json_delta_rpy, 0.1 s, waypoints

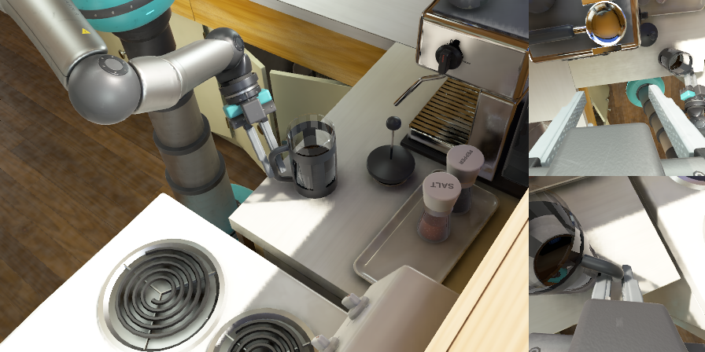R 371 -45 68, 55 -19 -82, -41 -91 -6, 12. L 460 232 430, 0 0 -100, 0 -100 0, 80. Camera 848 -451 815, -50 39 -77, 73 67 -13

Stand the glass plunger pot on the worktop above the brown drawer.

{"right": {"position": {"x": 0.0, "y": -0.2, "z": -2.0}, "rotation": {"roll": -0.3, "pitch": 0.2, "yaw": 0.0}, "grip": 0.33}, "left": {"position": {"x": -0.1, "y": 0.0, "z": 0.1}}}
